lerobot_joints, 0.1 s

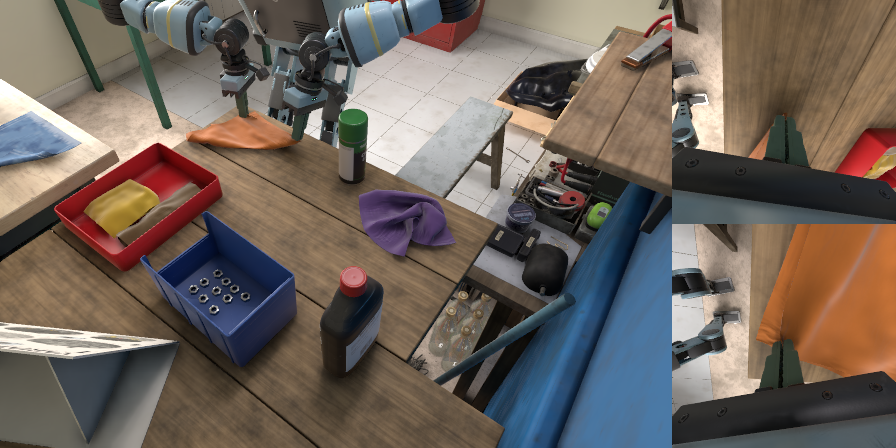R joints 109 14 -101 112 73 -81 4, 384 0 16, 7 1 -100, 99 10 7, 2. L joints 130 52 -121 123 73 -54 150, 468 208 56, 25 -17 -95, 92 -25 29, 2. Torso joints 402. Base. Camera 1273 636 750, -61 -25 -75, -37 93 -1
{"right_j1.pos": 108.7, "right_j2.pos": 14.4, "right_j3.pos": -101.3, "right_j4.pos": 111.8, "right_j5.pos": 73.2, "right_j6.pos": -80.6, "right_j7.pos": 4.0, "right_grip.pos": 2, "left_j1.pos": 130.3, "left_j2.pos": 52.2, "left_j3.pos": -121.1, "left_j4.pos": 122.8, "left_j5.pos": 73.0, "left_j6.pos": -54.2, "left_j7.pos": 149.5, "left_grip.pos": 1, "t1.pos": 401.7, "forward.pos": 0.0, "left.pos": 0.0, "turn_left.pos": 0.0}

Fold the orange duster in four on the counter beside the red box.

{"right_j1.pos": 110.0, "right_j2.pos": 15.3, "right_j3.pos": -99.1, "right_j4.pos": 111.8, "right_j5.pos": 77.0, "right_j6.pos": -82.3, "right_j7.pos": 5.1, "right_grip.pos": 0, "left_j1.pos": 133.4, "left_j2.pos": 51.0, "left_j3.pos": -121.6, "left_j4.pos": 121.8, "left_j5.pos": 78.7, "left_j6.pos": -55.1, "left_j7.pos": 146.8, "left_grip.pos": 1, "t1.pos": 402.1, "forward.pos": 0.0, "left.pos": -0.1, "turn_left.pos": 0.0}
